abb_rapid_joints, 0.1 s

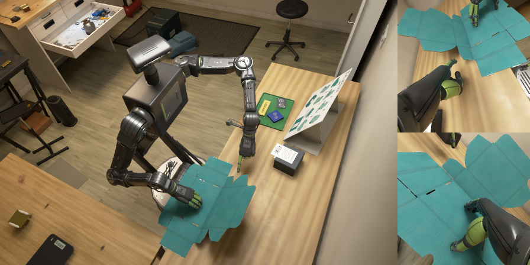R joints -22 29 20 136 42 -78 -5, 326 -303 875, 3 2 -100, 97 25 3, 96, tips 16 -8 123, 21 106 124, 4 106 125, -13 107 122, -28 104 102. L joints 93 23 -108 88 101 -46 -15, 481 10 927, -5 15 -99, -25 96 16, 0, tips 26 -84 87, 27 -143 97, 5 -40 64, -9 -38 58, -21 -38 54. Torso joints 454. Base. Camera 751 -705 2138, -36 49 -79, 87 47 -11
T_ROB_R: MoveAbsJ [-21.9,28.5,19.9,135.9,41.8,-77.9,-4.7], vmax, fine, tool0;
T_ROB_R: g_MoveTo 96.0;
T_ROB_R: Set_thumb [15.7,-7.8,123.0];
T_ROB_R: Set_index [20.8,106.0,124.0];
T_ROB_R: Set_middle [4.4,105.9,124.9];
T_ROB_R: Set_ring [-12.5,106.7,121.6];
T_ROB_R: Set_little [-28.2,104.4,102.2];
T_ROB_L: MoveAbsJ [92.7,23.4,-107.9,88.4,100.9,-46.4,-15.1], vmax, fine, tool0;
T_ROB_L: g_MoveTo 0.0;
T_ROB_L: Set_thumb [25.9,-83.9,87.2];
T_ROB_L: Set_index [26.8,-143.3,96.5];
T_ROB_L: Set_middle [5.0,-39.7,64.2];
T_ROB_L: Set_ring [-9.5,-37.8,58.3];
T_ROB_L: Set_little [-20.9,-37.8,54.4];
Set_torso [454.4];
Set_base [0.0,0.0,0.0];

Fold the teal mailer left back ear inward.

T_ROB_R: MoveAbsJ [-21.2,29.1,18.8,134.5,42.0,-79.8,-4.2], vmax, fine, tool0;
T_ROB_R: g_MoveTo 84.7;
T_ROB_R: Set_thumb [14.9,-9.6,123.0];
T_ROB_R: Set_index [20.7,106.2,124.4];
T_ROB_R: Set_middle [5.2,94.6,127.4];
T_ROB_R: Set_ring [-12.6,106.7,121.6];
T_ROB_L: MoveAbsJ [91.3,17.0,-111.3,85.5,96.2,-45.1,-6.1], vmax, fine, tool0;
T_ROB_L: Set_thumb [26.6,-84.0,86.6];
T_ROB_L: Set_index [26.9,-143.4,96.5];
T_ROB_L: Set_middle [5.0,-39.3,64.3];
T_ROB_L: Set_ring [-9.5,-37.8,58.5];
T_ROB_L: Set_little [-20.5,-37.8,54.3];
Set_base [-0.2,-0.1,0.0];
